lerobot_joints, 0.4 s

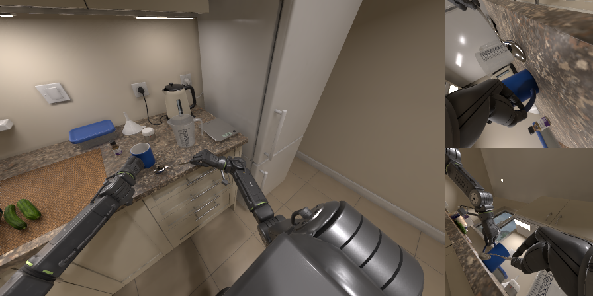R joints 11 15 15 83 -65 63 79, 565 -229 48, 71 61 -35, 12 39 91, 0, tips 13 34 104, 15 44 105, 5 38 53, -8 35 47, -19 35 43. L joints 56 16 -70 78 -5 -37 -12, 698 -8 59, 90 27 -33, -29 96 0, 0, tips 13 -33 104, 14 -49 105, 6 -38 53, -8 -35 47, -18 -35 42. Torso joints 748. Camera 121 -53 517, 60 -47 -65, -61 -79 0
{"right_j1.pos": 11.2, "right_j2.pos": 14.7, "right_j3.pos": 14.7, "right_j4.pos": 83.5, "right_j5.pos": -65.4, "right_j6.pos": 63.3, "right_j7.pos": 79.0, "right_grip.pos": 0, "right_thumb_x.pos": 12.6, "right_thumb_y.pos": 33.9, "right_thumb_z.pos": 104.0, "right_index_x.pos": 14.7, "right_index_y.pos": 44.4, "right_index_z.pos": 105.4, "right_middle_x.pos": 5.4, "right_middle_y.pos": 37.7, "right_middle_z.pos": 52.7, "right_ring_x.pos": -8.3, "right_ring_y.pos": 35.1, "right_ring_z.pos": 47.2, "right_little_x.pos": -18.5, "right_little_y.pos": 35.2, "right_little_z.pos": 42.8, "left_j1.pos": 56.4, "left_j2.pos": 15.6, "left_j3.pos": -69.7, "left_j4.pos": 77.8, "left_j5.pos": -5.5, "left_j6.pos": -37.4, "left_j7.pos": -12.1, "left_grip.pos": 0, "left_thumb_x.pos": 13.2, "left_thumb_y.pos": -32.8, "left_thumb_z.pos": 103.8, "left_index_x.pos": 13.6, "left_index_y.pos": -48.8, "left_index_z.pos": 105.2, "left_middle_x.pos": 5.5, "left_middle_y.pos": -37.8, "left_middle_z.pos": 53.0, "left_ring_x.pos": -8.0, "left_ring_y.pos": -34.7, "left_ring_z.pos": 47.4, "left_little_x.pos": -18.3, "left_little_y.pos": -35.0, "left_little_z.pos": 42.4, "t1.pos": 747.6}

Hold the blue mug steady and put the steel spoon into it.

{"right_j1.pos": 16.4, "right_j2.pos": 25.1, "right_j3.pos": 8.5, "right_j4.pos": 99.8, "right_j5.pos": -77.9, "right_j6.pos": 52.9, "right_j7.pos": 106.6, "right_grip.pos": 0, "right_thumb_x.pos": 14.0, "right_thumb_y.pos": 45.7, "right_thumb_z.pos": 99.5, "right_index_x.pos": 16.1, "right_index_y.pos": 32.6, "right_index_z.pos": 100.6, "right_middle_x.pos": 5.4, "right_middle_y.pos": 37.1, "right_middle_z.pos": 53.2, "right_ring_x.pos": -8.4, "right_ring_y.pos": 34.9, "right_ring_z.pos": 47.4, "right_little_x.pos": -18.3, "right_little_y.pos": 35.3, "right_little_z.pos": 42.7, "left_j1.pos": 56.3, "left_j2.pos": 15.7, "left_j3.pos": -69.8, "left_j4.pos": 77.7, "left_j5.pos": -5.5, "left_j6.pos": -37.3, "left_j7.pos": -12.1, "left_grip.pos": 1, "left_thumb_x.pos": 14.1, "left_thumb_y.pos": -43.3, "left_thumb_z.pos": 100.0, "left_index_x.pos": 15.4, "left_index_y.pos": -38.2, "left_index_z.pos": 101.5, "left_middle_x.pos": 5.5, "left_middle_y.pos": -37.8, "left_middle_z.pos": 52.9, "left_ring_x.pos": -9.0, "left_ring_y.pos": -35.7, "left_ring_z.pos": 46.4, "left_little_x.pos": -18.1, "left_little_y.pos": -35.1, "left_little_z.pos": 42.3, "t1.pos": 748.2}
